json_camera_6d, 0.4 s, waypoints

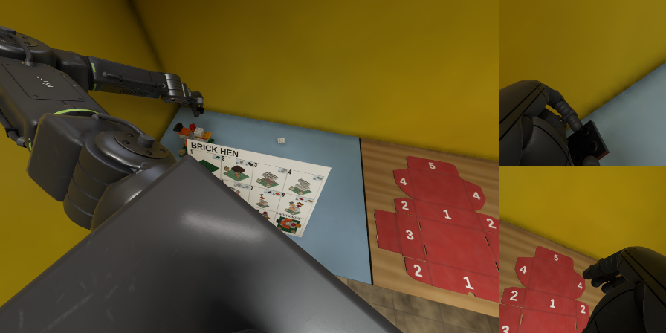R 519 82 215, 0 48 88, 65 -67 37, 81, tips 13 -10 103, 18 89 104, 3 90 105, -11 90 102, -24 88 86. L -207 -232 726, 4 49 87, -13 86 -49, 17, tips 14 -19 91, 14 -58 92, 5 -38 54, -9 -35 48, -18 -35 44. Base. Head 40 61. Camera 1519, 0 -48 -88
{"right": {"position": [0.519, 0.082, 0.215], "rotation": [-0.762, -0.569, 0.311, 0.648, -0.667, 0.367], "gripper": 0.081, "thumb": [0.013, -0.010, 0.103], "index": [0.018, 0.089, 0.104], "middle": [0.003, 0.090, 0.105], "ring": [-0.011, 0.090, 0.102], "little": [-0.024, 0.088, 0.086]}, "left": {"position": [-0.207, -0.232, 0.726], "rotation": [0.991, 0.092, -0.100, -0.129, 0.865, -0.485], "gripper": 0.017, "thumb": [0.014, -0.019, 0.091], "index": [0.014, -0.058, 0.092], "middle": [0.005, -0.038, 0.054], "ring": [-0.009, -0.035, 0.048], "little": [-0.018, -0.035, 0.044]}, "base": [0.000, 0.000, 0.000], "head": [0.705, 1.070]}

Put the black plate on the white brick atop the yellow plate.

{"right": {"position": [0.518, 0.083, 0.215], "rotation": [-0.762, -0.569, 0.310, 0.648, -0.668, 0.366], "gripper": 0.081, "thumb": [0.013, -0.010, 0.103], "index": [0.018, 0.089, 0.104], "middle": [0.003, 0.090, 0.105], "ring": [-0.011, 0.090, 0.102], "little": [-0.024, 0.088, 0.086]}, "left": {"position": [-0.213, -0.165, 0.697], "rotation": [0.978, 0.147, -0.145, -0.203, 0.812, -0.547], "gripper": 0.002, "thumb": [0.014, -0.021, 0.089], "index": [0.015, -0.053, 0.090], "middle": [0.005, -0.038, 0.054], "ring": [-0.009, -0.035, 0.048], "little": [-0.018, -0.034, 0.044]}, "base": [0.000, 0.000, 0.000], "head": [0.704, 1.069]}
